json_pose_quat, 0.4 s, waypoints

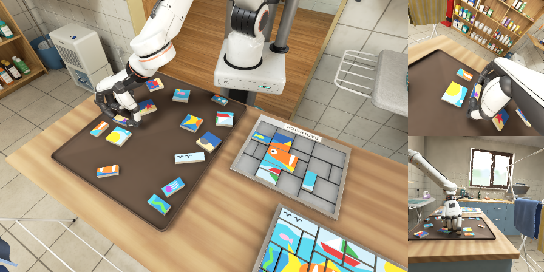R 540 -347 9, 17 -4 -98, -25 -97 0, 31, tips 23 30 158, 23 102 159, 9 61 105, -14 57 93, -30 56 84. Base. Camera 951 10 526, -61 -13 -78, -20 98 0
{"arm": {"position": [0.540, -0.347, 0.009], "rotation": [0.011, 0.988, -0.128, 0.089], "gripper": 0.031, "thumb": [0.023, 0.030, 0.158], "index": [0.023, 0.102, 0.159], "middle": [0.009, 0.061, 0.105], "ring": [-0.014, 0.057, 0.093], "little": [-0.030, 0.056, 0.084]}, "base": [0.000, 0.000, 0.000]}

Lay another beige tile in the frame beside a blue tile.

{"arm": {"position": [0.541, -0.347, 0.010], "rotation": [0.011, 0.988, -0.127, 0.090], "gripper": 0.022, "thumb": [0.023, 0.036, 0.155], "index": [0.024, 0.097, 0.157], "little": [-0.030, 0.055, 0.084]}}
